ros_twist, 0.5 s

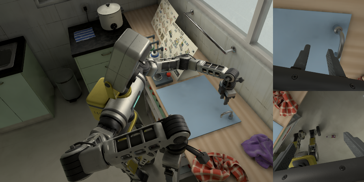R 368 -269 479, 0 0 -100, 0 -100 0, 110. L 519 347 135, 0 -1 -100, 49 -87 0, 38. Base. Camera 431 -552 1158, -33 59 -74, 92 36 -12

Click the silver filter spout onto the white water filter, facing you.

right_twist: {linear: {x: 0.000, y: 0.000, z: 0.000}, angular: {x: 0.00, y: 0.00, z: 0.00}}
right_gripper: {position: 0.110}
left_twist: {linear: {x: 0.105, y: -0.055, z: -0.003}, angular: {x: 0.00, y: 0.00, z: 0.30}}
left_gripper: {position: 0.038}
cmd_vel: {linear: {x: 0.000, y: 0.000}, angular: {z: 0.000}}
